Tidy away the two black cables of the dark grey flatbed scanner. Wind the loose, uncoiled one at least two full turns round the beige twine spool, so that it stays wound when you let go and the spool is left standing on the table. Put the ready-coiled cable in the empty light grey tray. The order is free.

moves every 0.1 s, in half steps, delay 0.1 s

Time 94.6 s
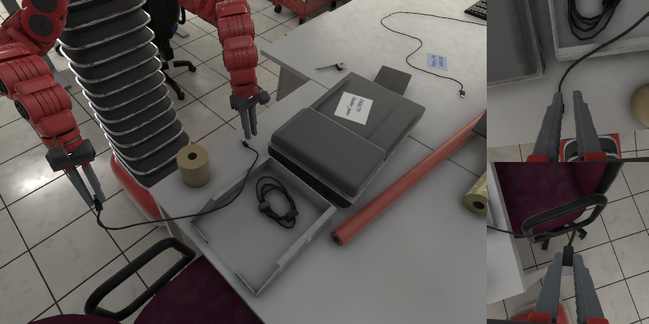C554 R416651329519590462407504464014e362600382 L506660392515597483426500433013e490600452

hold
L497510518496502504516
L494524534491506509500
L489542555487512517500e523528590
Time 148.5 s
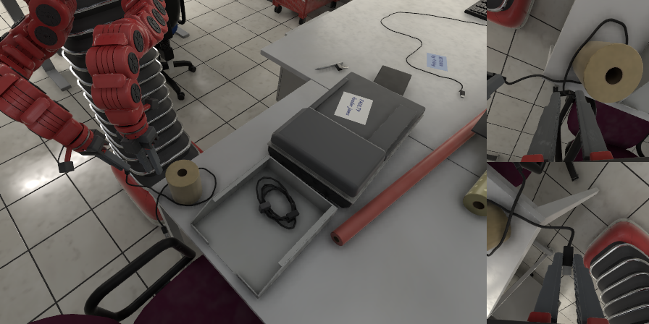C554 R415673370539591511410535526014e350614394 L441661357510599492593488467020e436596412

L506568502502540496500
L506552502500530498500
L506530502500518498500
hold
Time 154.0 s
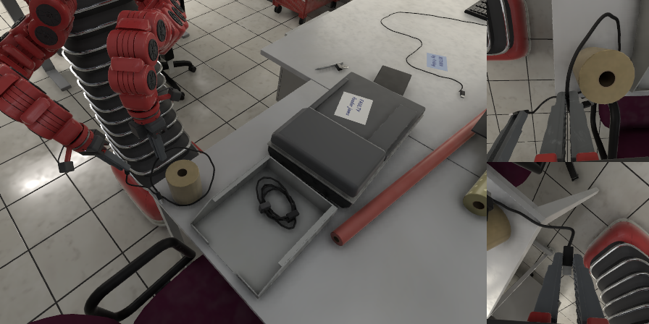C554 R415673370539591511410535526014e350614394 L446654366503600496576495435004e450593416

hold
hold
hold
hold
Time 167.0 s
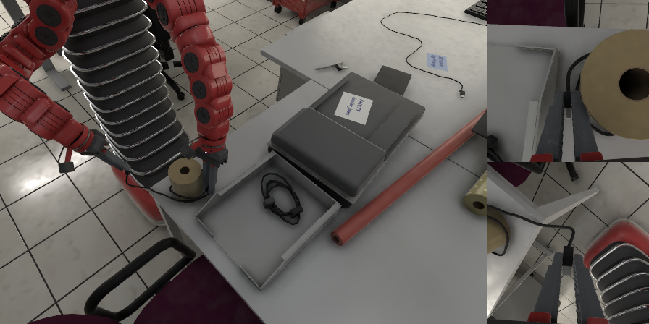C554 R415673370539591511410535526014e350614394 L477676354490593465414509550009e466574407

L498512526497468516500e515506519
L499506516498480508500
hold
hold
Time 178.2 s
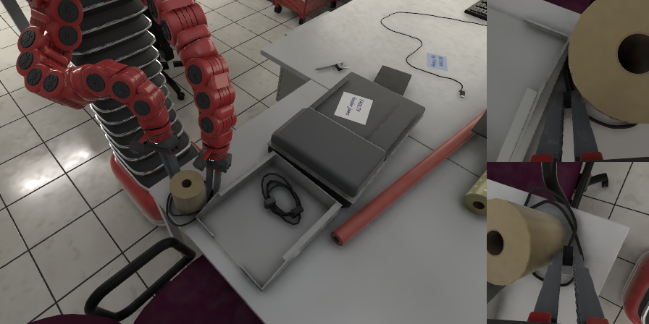C554 R453676361519592465419535547014e391617389 L479682353491594468405502532009e465582404

hold
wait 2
R494496498500498500500
R486492493500492500500
R471488482500486500500e464496494
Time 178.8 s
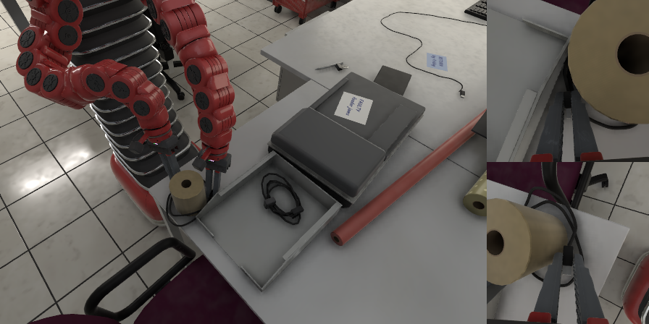C554 R453676360520592465419535546014e390617388 L479682353491594469405502532009e465582404

R460486473500478500500e450496493
R447484457500472500500e437492486
R441482442502466500500e433492482
R437484424502460502500e433492474
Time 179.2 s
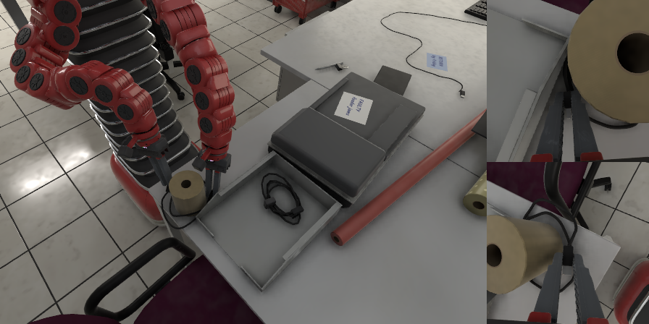C554 R446674354523592469413534536014e382615387 L479682353491594469405502532009e465582404

R435484410502458500500e442490464
R438486398500458500500e456498461
R438488392500460500500e467496456
R442490396498464500500
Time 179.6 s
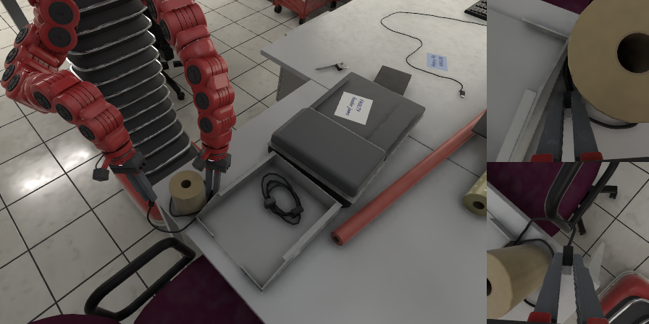C554 R436672340530593476407534516014e374615381 L479682352491594469405502532009e465582404

R448492401498470502500
R455494413498478502500
R462494426
R470496440498494502500
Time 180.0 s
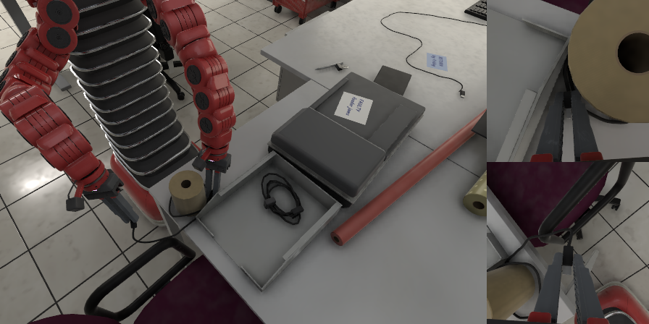C554 R429671325533592481406534503014e372613374 L479682352491594469405502532009e465582404

R475498452
R482498467
R487496477
hold
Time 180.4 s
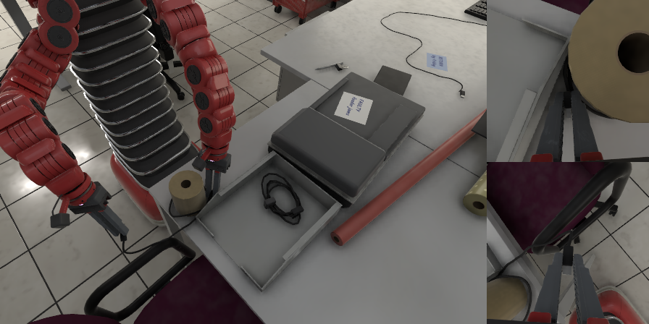C554 R426671318533593481406533502014e373612371 L479682352491594469405502532009e465582404

hold
hold
R500498502
hold
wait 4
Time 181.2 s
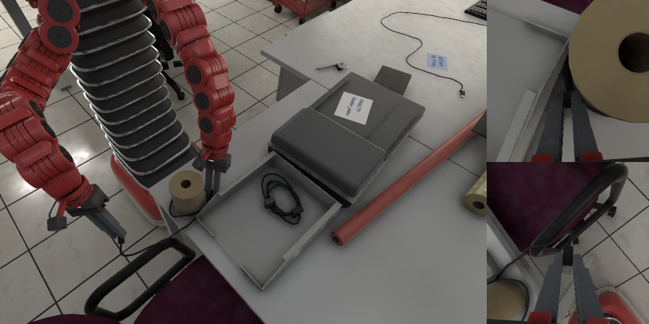C554 R425671317532593481406533502014e373612371 L479682352491594469405502532009e465582404

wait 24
R496496500
R490496497
R481496491
R473498486
R465498482
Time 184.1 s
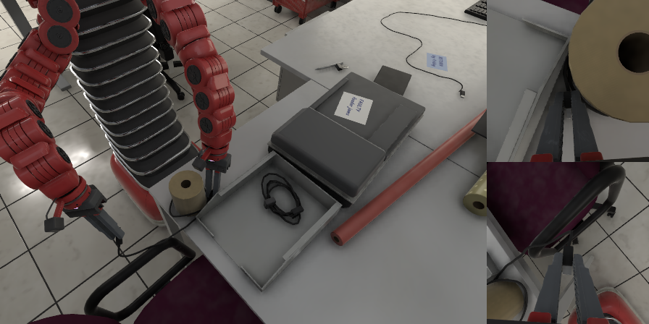C554 R423671316532593481406533502014e372612370 L479682352491594469405502532009e465582404

R461498480
R459498479
R461498482
R469498486
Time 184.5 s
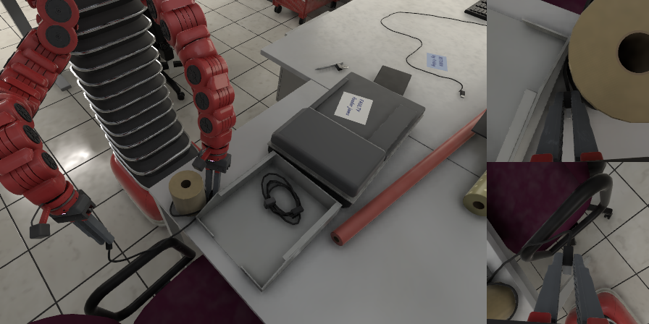C554 R417671313533593481406533502014e370611369 L479682352491594469405502532009e465582404

R477496491
hold
R494496498
hold
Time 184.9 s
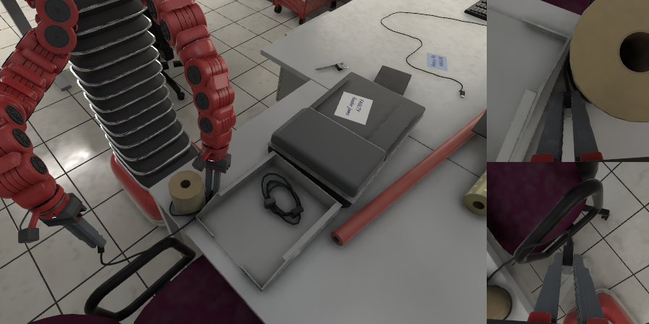C554 R414671311532593481406533502014e369611369 L479682352491594469405502532009e465582404

hold
hold
hold
hold
hold
R500496502
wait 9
L504498506
L505498508
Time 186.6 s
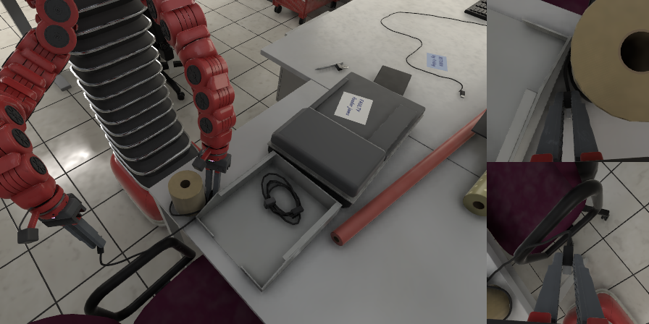C554 R414671311532593481406533502014e369611369 L479682352491594469405502532009e465582404

L505498510
hold
hold
hold
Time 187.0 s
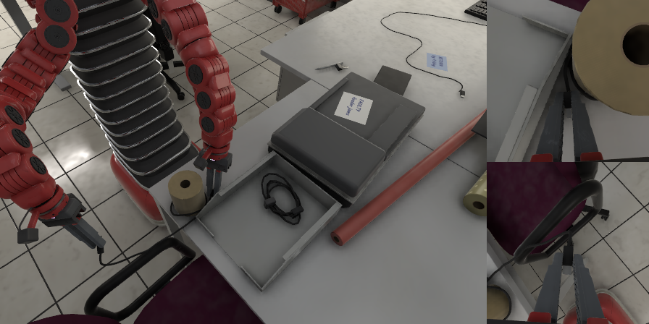C554 R414671311532593481406533502014e369611369 L479682353491594469405502532009e466582405

L500498502
hold
hold
hold
L500496502500500500511
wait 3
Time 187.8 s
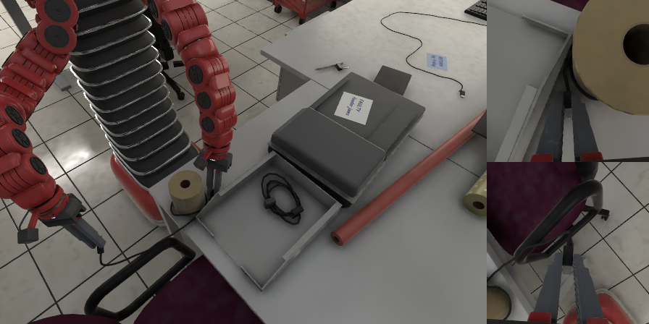C554 R414671311532593481406533502014e369611369 L479682353491595469405502532019e466582405

hold
hold
hold
hold
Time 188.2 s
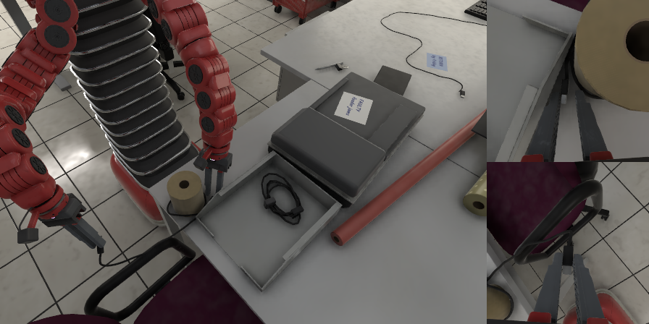C554 R414671311532593481406533502014e369611369 L479682353491595469405502532020e466582405

L504496508
L505492512500498500500
L511480523500496502500
L512464527502494502500
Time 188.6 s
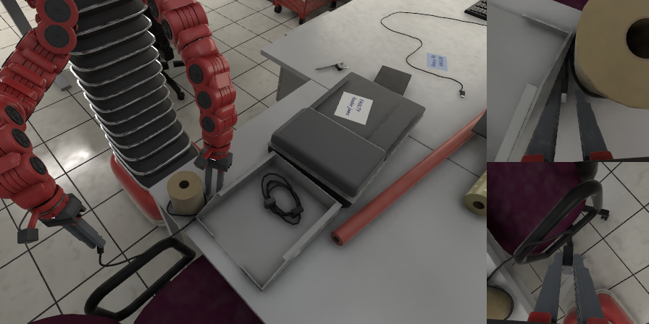C554 R414671311532593481406533502014e369611369 L480682354491595469405501532020e467580405

L512434529502490502500e509440521
L504410526506484500500e499420520
L493392514508480500500e485408519
L480390499510478499524e480408505
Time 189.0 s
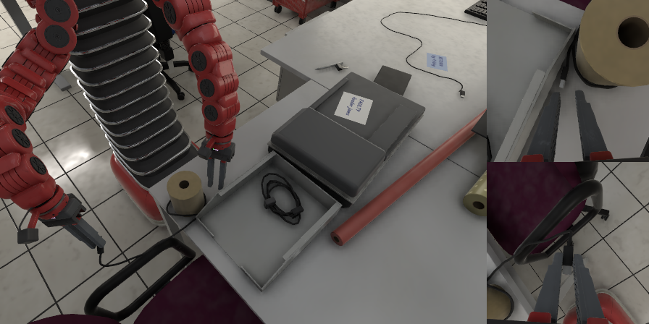C554 R414671311532593481406533502014e369611369 L481672358492595469404500526020e467569409

L471402480508478498500e466428492
L462422466506480498500
L459452455506482498500
L455476453
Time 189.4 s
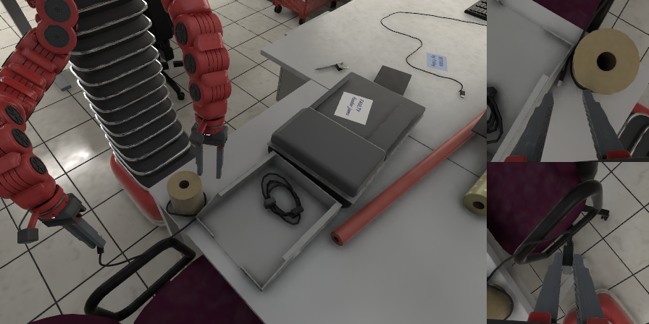C554 R414671311532593481406533502014e369611369 L477658355496596472401500515044e461559408

L462494460504492498500
L470502470502494500500e466520472
L481502483
hold
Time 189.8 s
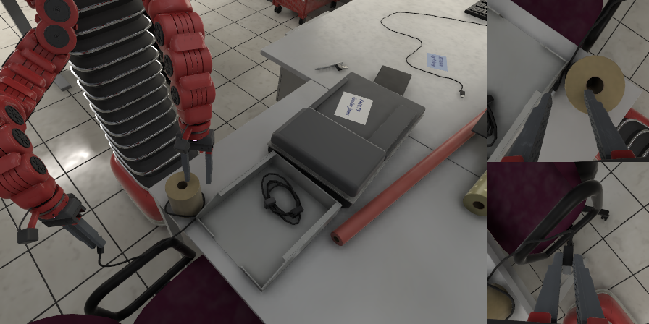C554 R414671311532593481406533502014e369611369 L471657348497597474401500510044e455561403

hold
L500498502500500500500
hold
L502498502
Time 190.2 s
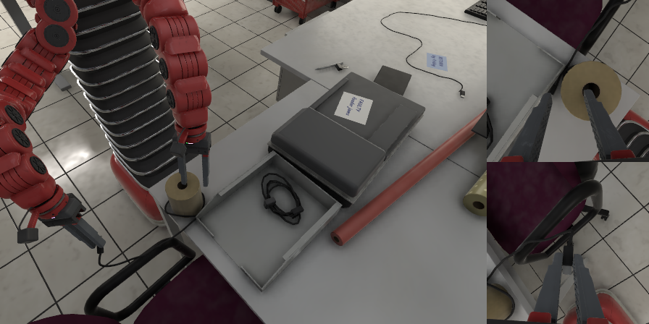C554 R414671311532593481406533502014e369611369 L470657348497597474401500510044e454562402

hold
L498496502
L492498500
L486502497e484514497
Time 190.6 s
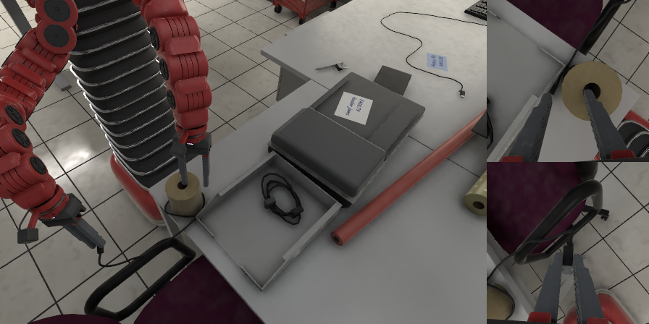C554 R414671311532593481406533502014e369611369 L470657347497597475401500510044e454562402

L486510497e480528497
L492516500e484530499
L498522502e492530498
L498522502
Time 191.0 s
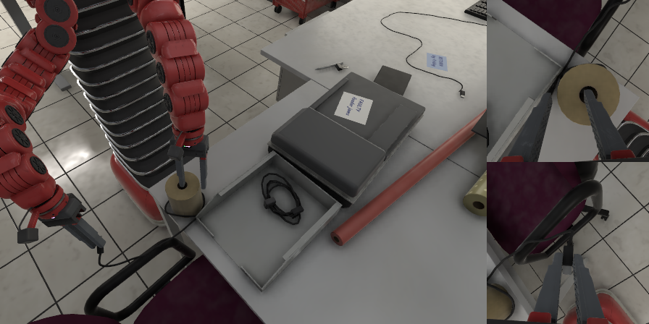C554 R414671311532593481406533502014e369611369 L468660347497597475401500510044e452566402

L498516502
hold
hold
hold
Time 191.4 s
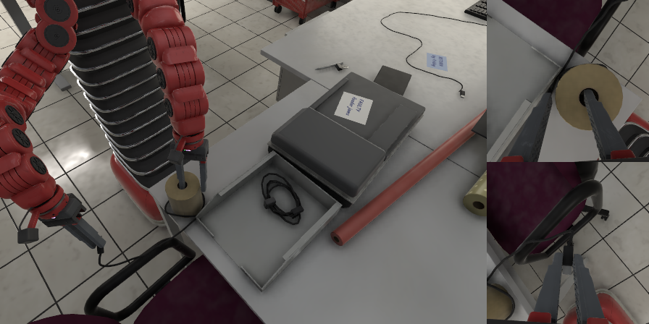C554 R414671311532593481406533502014e369611369 L468662347497597474401500510044e452567402

hold
L502498504500500500460
L502498504500500500460
L500498504500500500460
L500498504500500500460
hold
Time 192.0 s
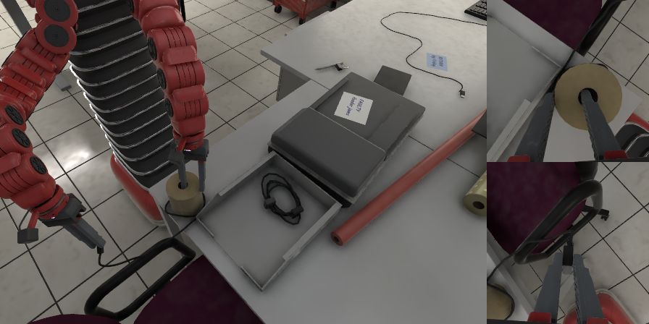C554 R414671311532593481406533502014e369611369 L468662347497597475401500510036e452567402

hold
hold
hold
hold
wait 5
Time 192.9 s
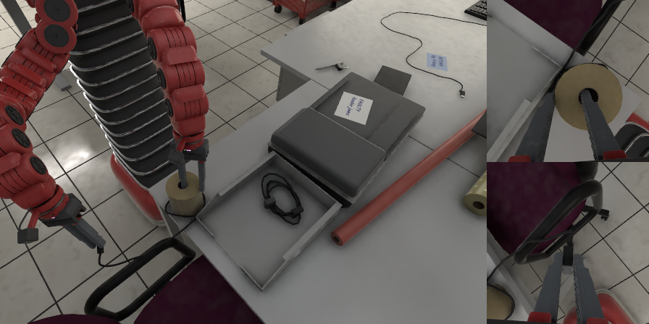C554 R414671311532593481406533502014e369611369 L468662347497597475401500510035e452567402

hold
hold
hold
hold
hold
hold
hold
hold
hold
hold
hold
hold
hold
hold
hold
hold
hold
L500498502498500500500
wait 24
R496496500 L502498500
R492496498
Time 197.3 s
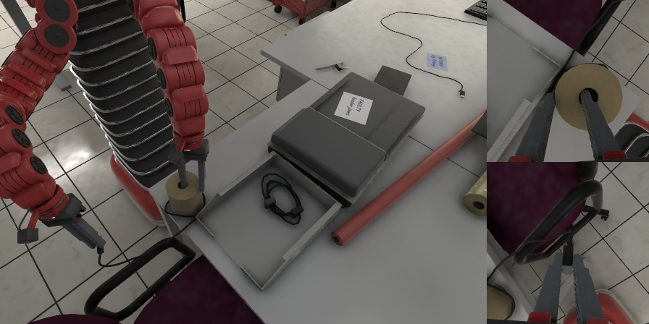C554 R414671311532593481406533502014e369611369 L468662347497597475401500510035e452567402

R484494493500498500500 L504498498
R479494491 L504498498
R473492486
R469492486
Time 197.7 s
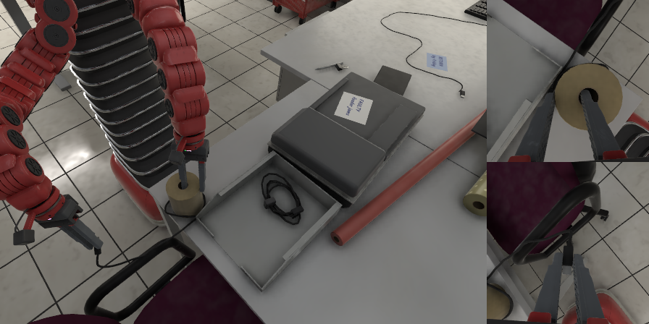C554 R412671310533593481406533501014e368610368 L469662346497597475401500510035e452568401

R467494484
R467494486
R473494488
R480494493
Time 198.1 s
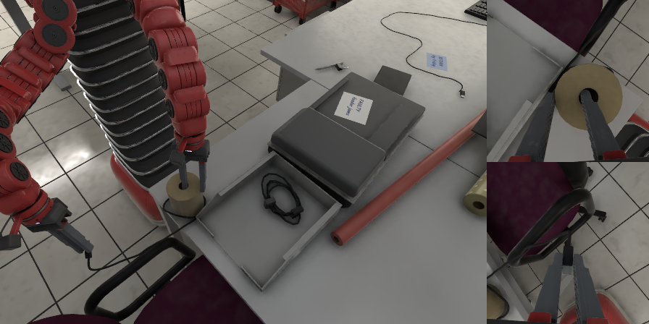C554 R407670307533593481406534501014e367609367 L469662346497597475401500510035e452568401

hold
hold
R498496500
hold
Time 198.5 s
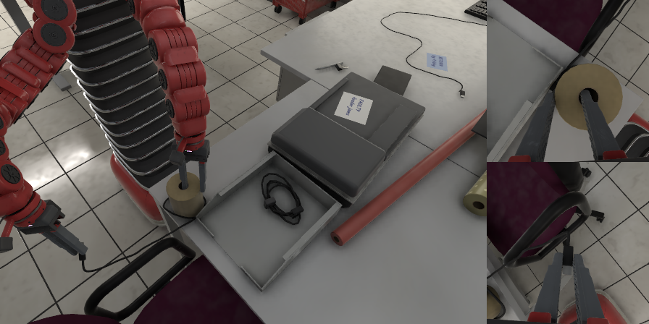C554 R406670306533593481406533501014e366609366 L469662346497597475401500510035e452568401

hold
hold
hold
hold
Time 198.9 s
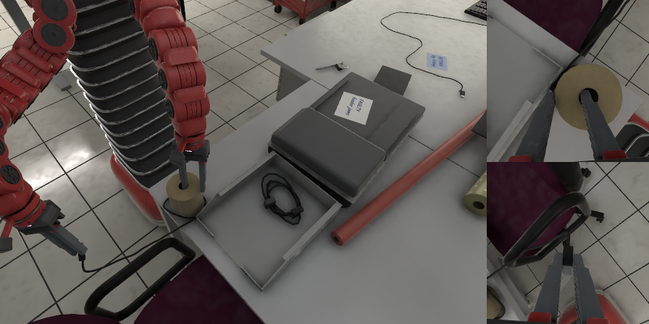C554 R406670306533593481406533501014e366609366 L469662346497597475401500510035e452568401

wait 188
R496496500
R492496500
R486494495500502502500
R482494493
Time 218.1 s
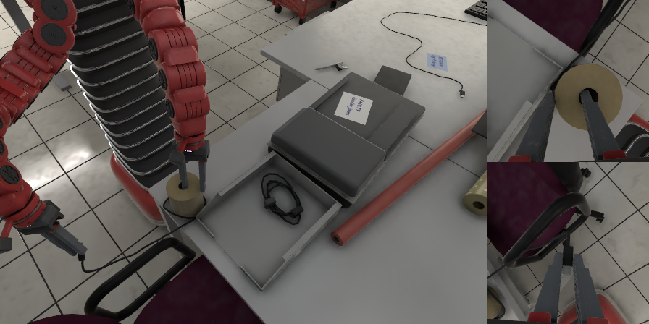C554 R405670306533593481406533501014e366608366 L469662346497597475401500510035e452568401

R482494493
R486494493
R490494495
R494494498498502500500
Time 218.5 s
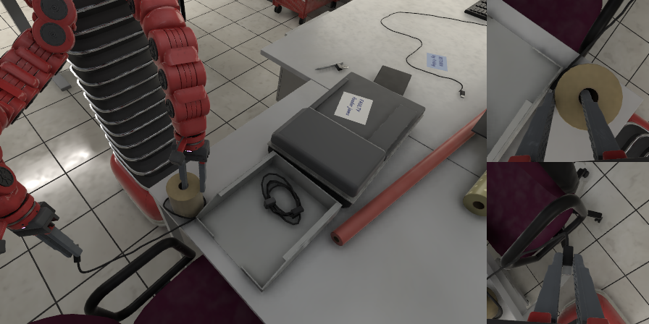C554 R403670305532593482406533501014e366608365 L469662346497597475401500511035e452568401

hold
R498496502
hold
hold
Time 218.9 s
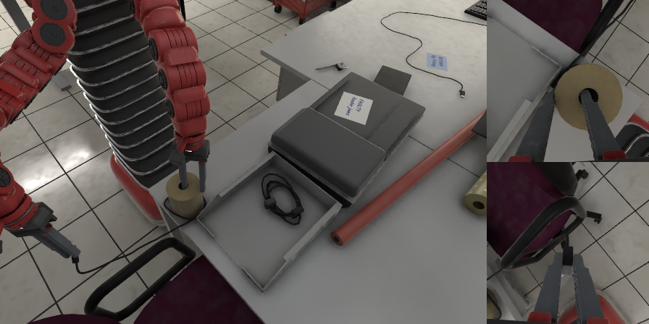C554 R402669305532593481406533502014e366608365 L469662346497597474401500510035e452568401

hold
hold
hold
hold
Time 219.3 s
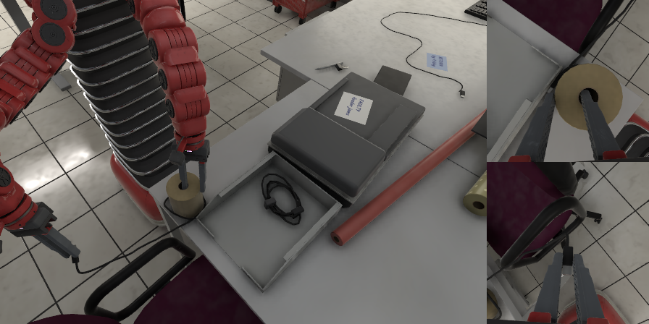C554 R402669305532593481406533502014e365608365 L469662346497597474401500510035e452568401

hold
hold
hold
hold
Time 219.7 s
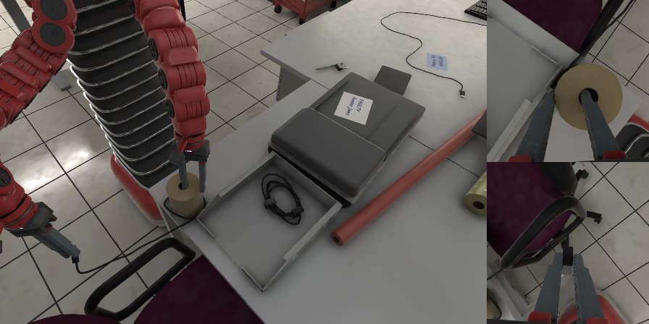C554 R402669305532593481406533502014e365608365 L469662346497597474401500510035e452568401

hold
hold
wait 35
R502496502 L500498502500492500500
R504494504 L498498500498484500500
